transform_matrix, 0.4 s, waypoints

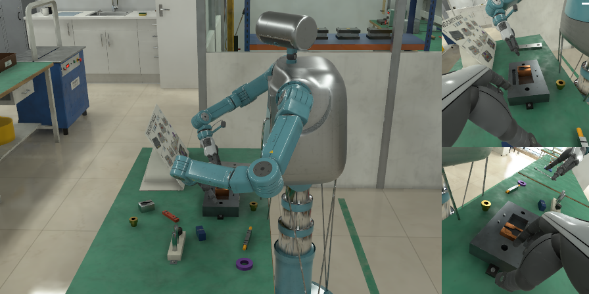R 323 -121 101, -34 -1 -94, 1 100 -1, 34, tips 15 13 124, 15 80 126, 6 43 74. L 327 244 168, -50 -16 -85, -31 95 0, 72, tips 15 12 123, 16 -106 124, 6 -44 74. Base. Camera 197 1816 983, 6 -93 -38, -100 -6 -1
right matrix: -0.940 0.006 -0.342 0.323 0.010 1.000 -0.009 -0.121 0.342 -0.011 -0.939 0.101; gripper: 0.034; thumb: 0.015 0.013 0.124; index: 0.015 0.080 0.126; middle: 0.006 0.043 0.074
left matrix: -0.808 -0.306 -0.503 0.327 -0.260 0.952 -0.162 0.244 0.528 0.000 -0.849 0.168; gripper: 0.072; thumb: 0.015 0.012 0.123; index: 0.016 -0.106 0.124; middle: 0.006 -0.044 0.074
base: 0.000 0.000 0.000

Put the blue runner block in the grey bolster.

right matrix: -0.940 0.006 -0.342 0.323 0.010 1.000 -0.008 -0.121 0.342 -0.011 -0.940 0.101; gripper: 0.035; index: 0.015 0.081 0.125; middle: 0.006 0.044 0.074
left matrix: -0.809 -0.306 -0.502 0.337 -0.261 0.952 -0.161 0.248 0.527 0.001 -0.850 0.165; gripper: 0.068; thumb: 0.015 0.008 0.124; index: 0.016 -0.103 0.125; middle: 0.007 -0.044 0.074
